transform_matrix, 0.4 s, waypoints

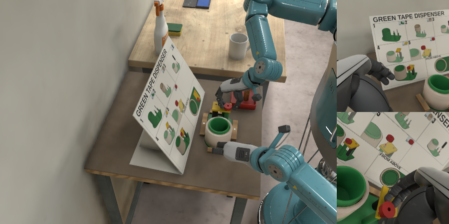R 458 -93 106, 1 0 -100, 88 -48 0, 28, tips 14 23 124, 25 66 126, 6 67 126. L 474 163 177, -12 -60 -79, -98 20 0, 84, tips 15 3 124, 21 -96 125, 4 -96 125. Base. Camera 653 776 989, 2 -69 -72, -100 0 -3
right matrix: 0.481 0.876 0.005 0.458 0.876 -0.481 0.000 -0.093 0.003 0.004 -1.000 0.106; gripper: 0.028; thumb: 0.014 0.023 0.124; index: 0.025 0.066 0.126; middle: 0.006 0.067 0.126
left matrix: -0.162 -0.979 -0.124 0.474 -0.772 0.204 -0.603 0.163 0.615 -0.002 -0.788 0.177; gripper: 0.084; thumb: 0.015 0.003 0.124; index: 0.021 -0.096 0.125; middle: 0.004 -0.096 0.125
base: 0.000 0.000 0.000

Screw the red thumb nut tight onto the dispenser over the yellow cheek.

right matrix: -0.363 0.932 -0.001 0.457 0.932 0.363 -0.001 -0.094 0.000 -0.002 -1.000 0.106; gripper: 0.038; thumb: 0.014 0.020 0.124; index: 0.024 0.073 0.125; middle: 0.006 0.074 0.125
left matrix: -0.162 -0.979 -0.124 0.474 -0.772 0.204 -0.602 0.163 0.615 -0.002 -0.789 0.178; gripper: 0.085; thumb: 0.015 0.004 0.124
